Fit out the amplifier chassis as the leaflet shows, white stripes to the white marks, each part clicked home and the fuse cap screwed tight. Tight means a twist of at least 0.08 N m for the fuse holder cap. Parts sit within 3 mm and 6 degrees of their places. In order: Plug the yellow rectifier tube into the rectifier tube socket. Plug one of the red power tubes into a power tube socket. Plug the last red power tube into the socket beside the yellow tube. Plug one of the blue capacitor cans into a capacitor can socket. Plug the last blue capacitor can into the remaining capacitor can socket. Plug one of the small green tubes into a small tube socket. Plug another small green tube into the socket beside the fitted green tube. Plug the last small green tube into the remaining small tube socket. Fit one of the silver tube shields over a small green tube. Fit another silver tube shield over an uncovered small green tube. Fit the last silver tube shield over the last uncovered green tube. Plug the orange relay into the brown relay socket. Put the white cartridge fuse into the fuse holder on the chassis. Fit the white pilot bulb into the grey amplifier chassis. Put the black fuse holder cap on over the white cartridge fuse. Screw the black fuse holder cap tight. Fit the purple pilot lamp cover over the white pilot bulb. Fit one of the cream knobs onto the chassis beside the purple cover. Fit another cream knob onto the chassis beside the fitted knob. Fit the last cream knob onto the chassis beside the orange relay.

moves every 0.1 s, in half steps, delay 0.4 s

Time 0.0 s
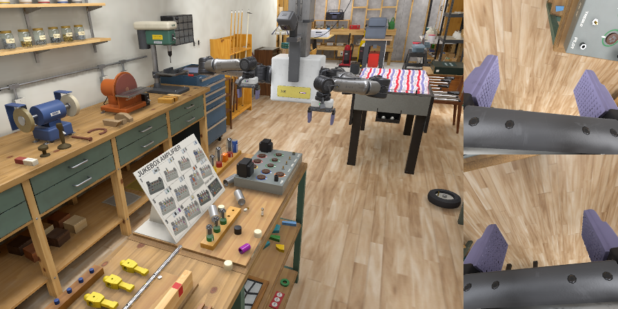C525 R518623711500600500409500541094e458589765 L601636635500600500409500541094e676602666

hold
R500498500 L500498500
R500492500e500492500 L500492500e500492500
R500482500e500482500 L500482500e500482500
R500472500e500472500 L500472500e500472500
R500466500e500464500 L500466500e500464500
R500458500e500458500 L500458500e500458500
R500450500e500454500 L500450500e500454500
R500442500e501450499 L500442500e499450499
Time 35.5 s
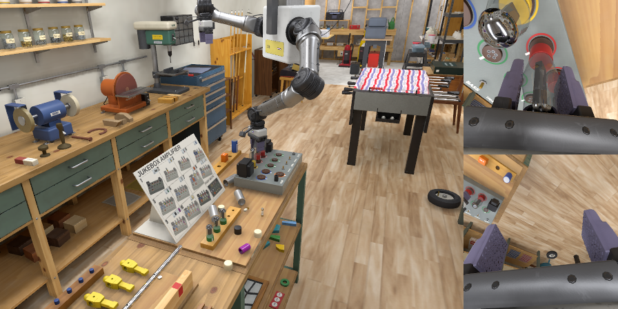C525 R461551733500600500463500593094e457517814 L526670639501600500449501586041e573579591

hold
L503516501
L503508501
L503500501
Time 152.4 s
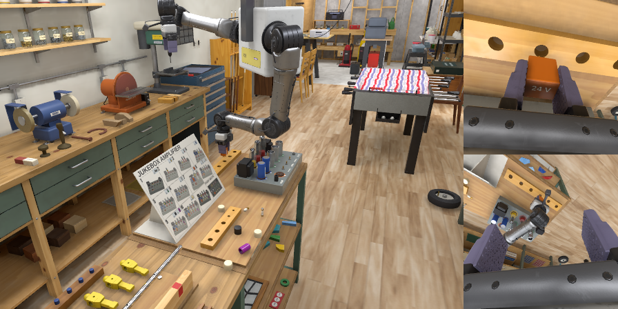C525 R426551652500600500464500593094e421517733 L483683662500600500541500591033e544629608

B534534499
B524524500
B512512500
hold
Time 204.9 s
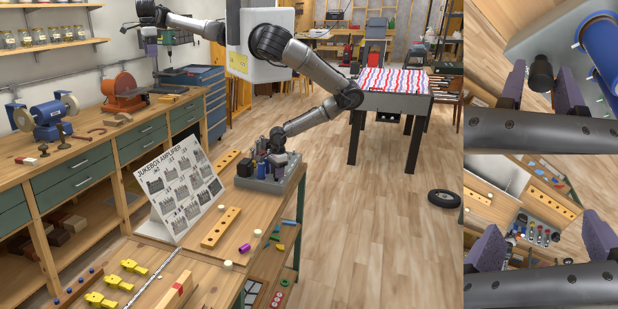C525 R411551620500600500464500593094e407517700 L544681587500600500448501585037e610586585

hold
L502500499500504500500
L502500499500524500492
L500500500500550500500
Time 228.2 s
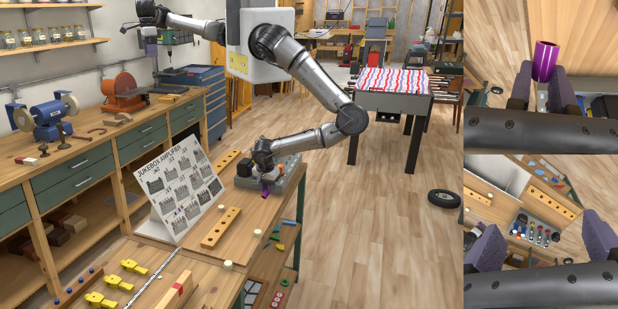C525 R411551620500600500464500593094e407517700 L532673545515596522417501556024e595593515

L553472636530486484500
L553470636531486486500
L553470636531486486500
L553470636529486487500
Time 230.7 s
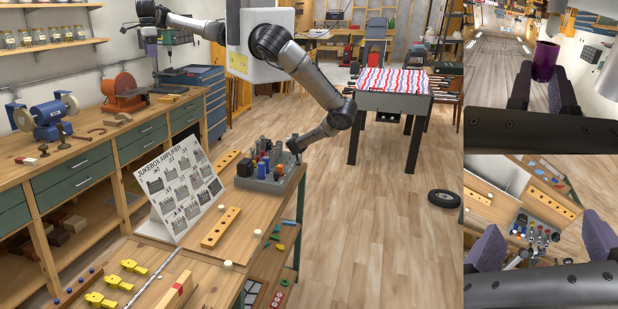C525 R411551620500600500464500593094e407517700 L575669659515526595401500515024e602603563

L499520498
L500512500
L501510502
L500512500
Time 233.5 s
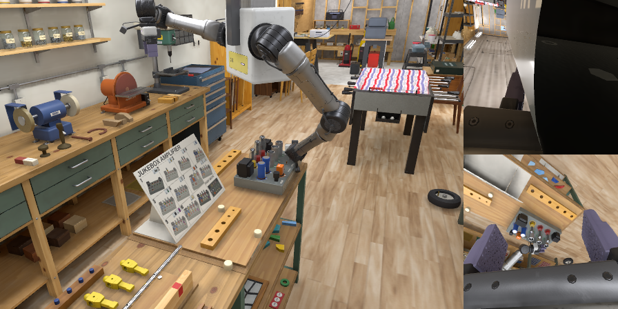C525 R411551620500600500464500593094e407517700 L576678659515526595401500515036e597607566

L499458498496504500503
L500442496492508501500
L490426483486518504500
L471416460478528505500e525476467
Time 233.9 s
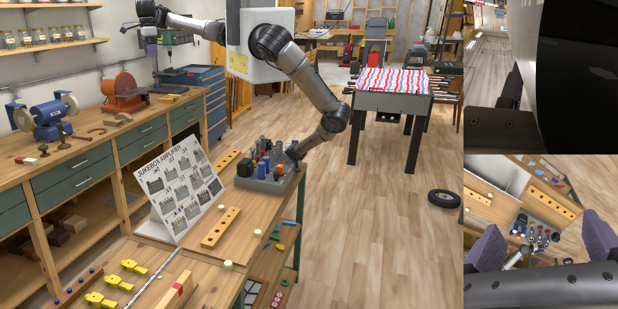C525 R411551620500600500464500593094e407517700 L575677659515526595401500515038e597607566

L446424434473534508500e509490467
L430448413472536511500
L419476398471538513500
L415496394472538515500
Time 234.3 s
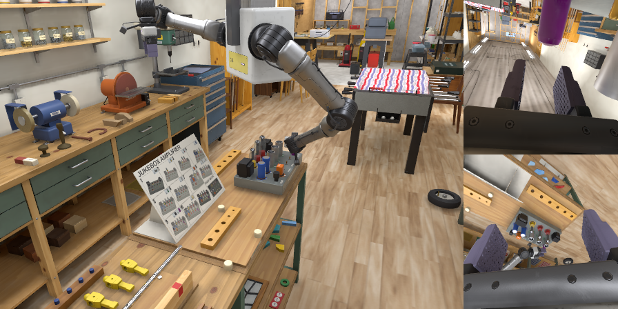C525 R411551620500600500464500593094e407517700 L575666658521531593402500522040e602602561

L412508393474538516500
L409516392475540518500
L409522390476540520500
L409524392477540521500
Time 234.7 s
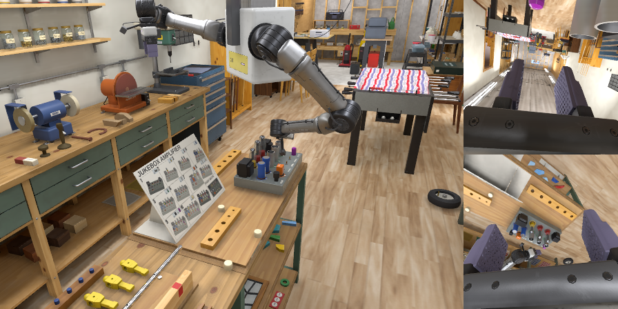C525 R411551620500600500464500593094e407517700 L560654638541554574412500548041e597606551

L409524390478540523500
L407522391480540524500
L408520393483538525500
L408522393484538527500
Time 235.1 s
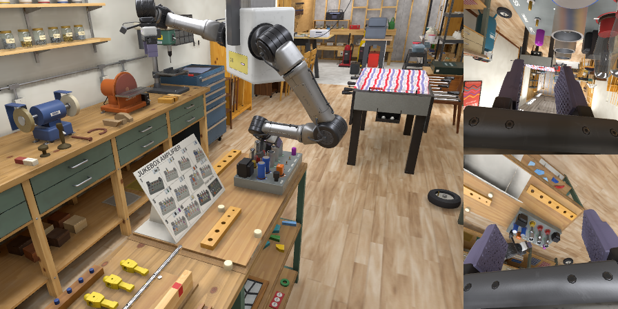C525 R411551620500600500464500593094e407517700 L544657619549569554426500567041e585615544

L408522393485538529500
L406522393486538528500
L407526395489538529500
L407534397492538530500
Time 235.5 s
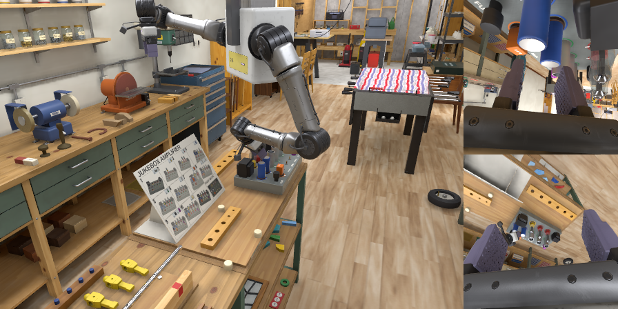C525 R411551620500600500464500593094e407517700 L525661597547584529448500585041e567621532

L412546402494538531500
L414558407497538532500
L425574422499536531500
L442588440500534529500
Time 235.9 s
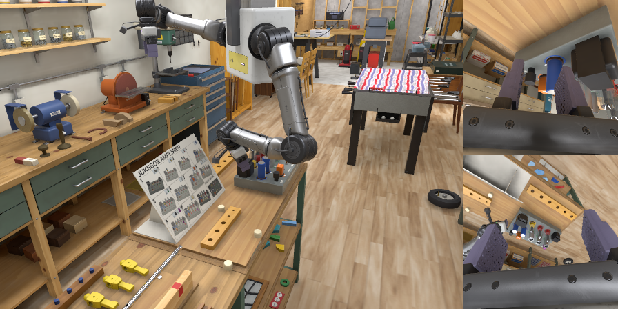C525 R411551620500600500464500593094e407517700 L505666574534594510473500596041e552619517

L464582464500528524500
L482562484501520517500
L494538496500510511500
L501516502501504506500
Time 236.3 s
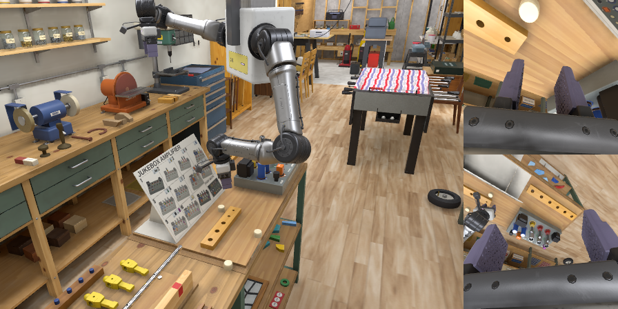C525 R411551619500600500464500593094e407517700 L488678555513599500499500600041e545614507

hold
hold
hold
L499518503
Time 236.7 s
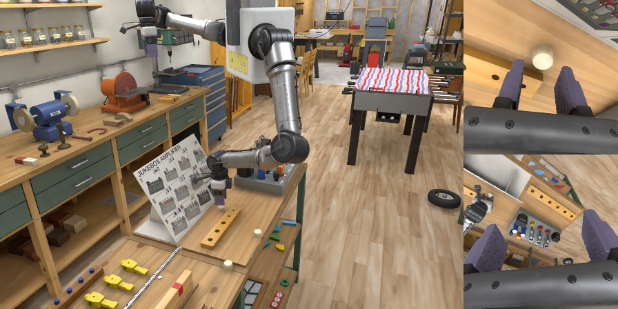C525 R411551620500600500464500593094e407517700 L482691550501600499515501599041e544614507

L499538503
L500548504502500499500
L501542502
L500526500
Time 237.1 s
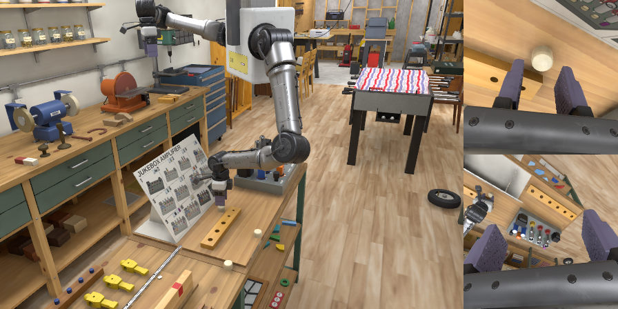C525 R411551620500600500464500593094e407517700 L483691550500600500515501599041e544614507

hold
hold
L499498498500500500460
hold
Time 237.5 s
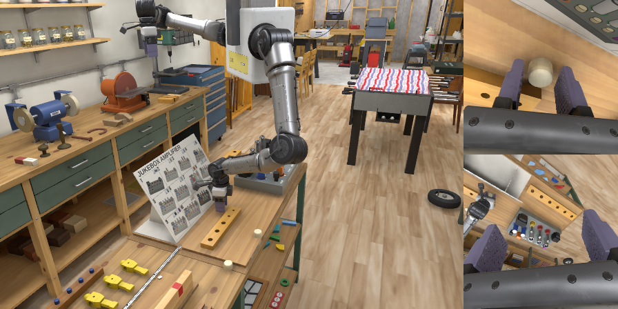C525 R411551620500600500464500593094e407517700 L482700551500600500515500599041e543616510

L500500500
Le496498495
hold
hold
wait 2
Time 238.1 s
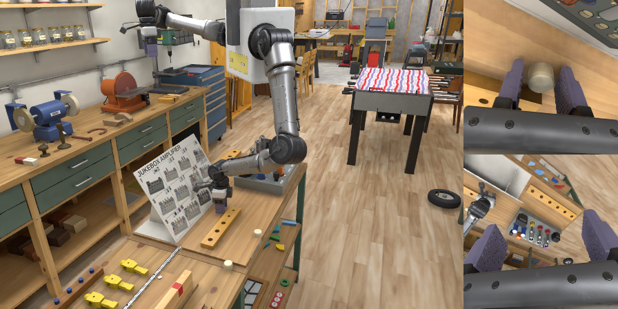C525 R411551620500600500464500593094e407517700 L482701551500600500515500599041e543617511

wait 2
L500484500
L503464501
L510432508
L521408521
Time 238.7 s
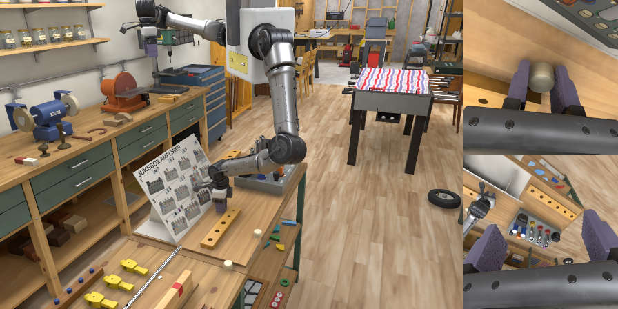C525 R411551620500600500464500593094e407517700 L482701551500600500515500599028e542616510

L537398543
L554404561
L571420580
L582436588
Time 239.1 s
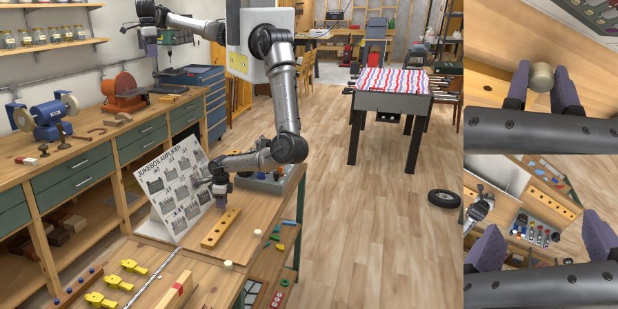C525 R411551620500600500464500593094e407517700 L483694551500600500515500599028e544614507

L587450597e539518542
L588462598e541520552
L589470600e543522562
L592476601e548520568
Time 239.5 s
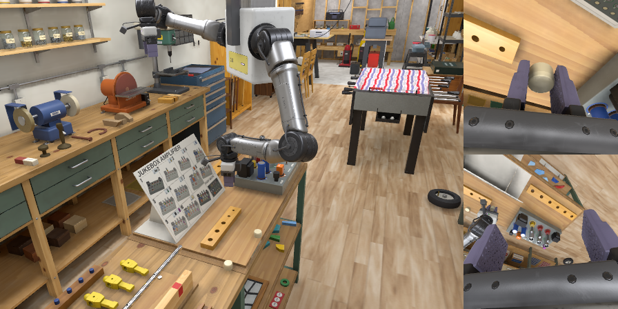C525 R411551620500600500464500593094e407517700 L493674563500600500515500599028e551613506

L592478601e548516573
L591476599e549512574
L591476599e550508576
L591478599e551504578
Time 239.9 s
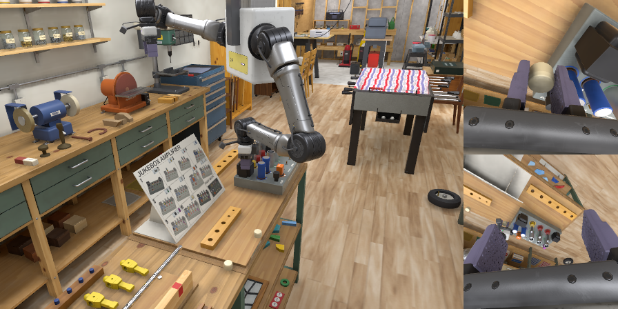C525 R411551620500600500464500593094e407517700 L514665585500600500515500599028e562618520

L593480599e549500579
L591484599e547496580
L591494599e543492580
L591508599e536488576
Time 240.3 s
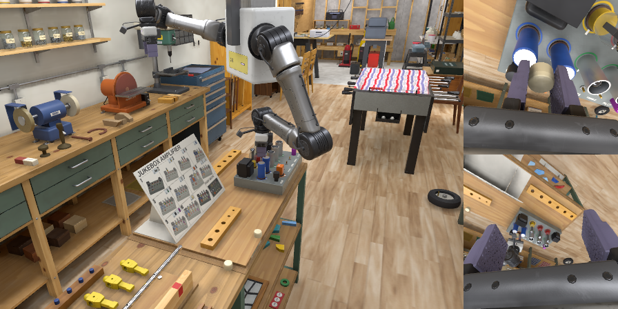C525 R411551620500600500464500593094e407517700 L530661603500600500515500599028e570619532

L586532593e528488571
L577556584e515492563
L557582562e500500548
L538596540e488506536
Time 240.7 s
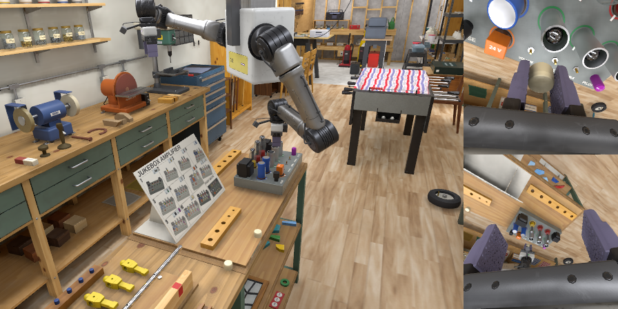C525 R411551620500600500464500593094e407517700 L549658624500600500515500599028e580619548

L517584519e485508520
L507558506e487508510
L500528500
hold
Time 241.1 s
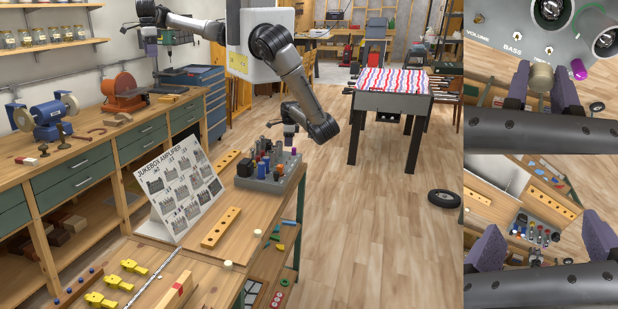C525 R411551620500600500464500593094e407517700 L565668641500600500515500599028e584617562

hold
L499502498
hold
L500504500
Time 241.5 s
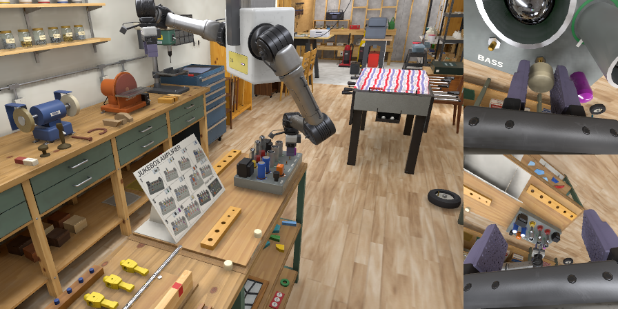C525 R411551620500600500464500593094e407517700 L568681644500600500515500599028e581618565

L500506500
L500508500
L500508500
L500510500
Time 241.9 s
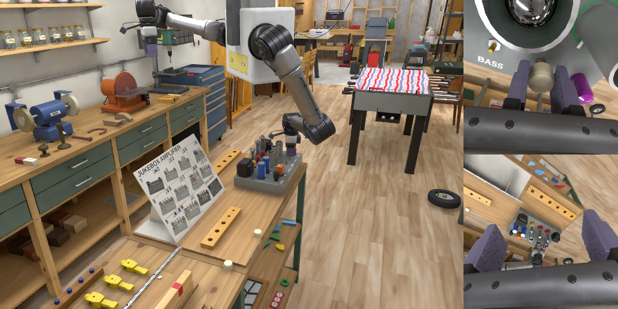C525 R411551620500600500464500593094e407517700 L568681644500600500515500599028e581618565

L500514500
L500516500
L500516500
L500516500
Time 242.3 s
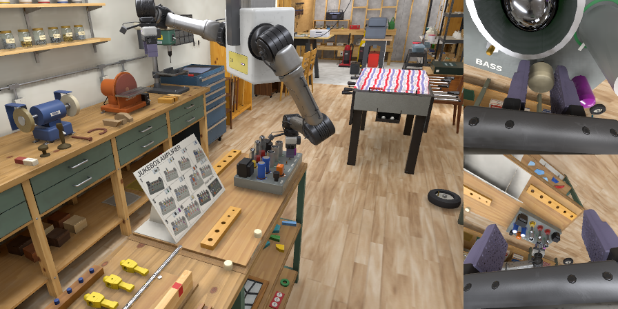C525 R411551620500600500464500593094e407517700 L568683644500600500515500599028e581619565

L500516500
L500520500
L500522500
hold
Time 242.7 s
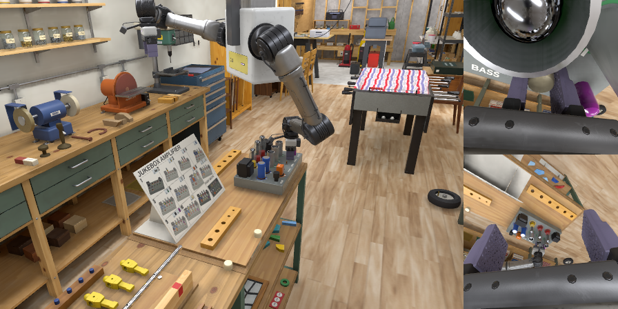C525 R411551620500600500464500593094e407517700 L568685644500600500515500599028e580619565

L500518500
L500510500
L500502500
L500500500
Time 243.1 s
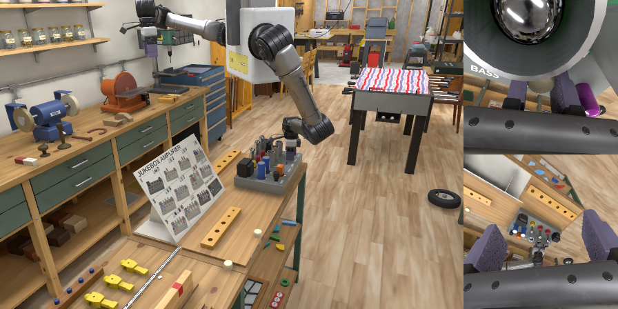C525 R411551619500600500464500593094e407517700 L568686644500600500515500599029e580619566

hold
hold
L500498500
L500496500
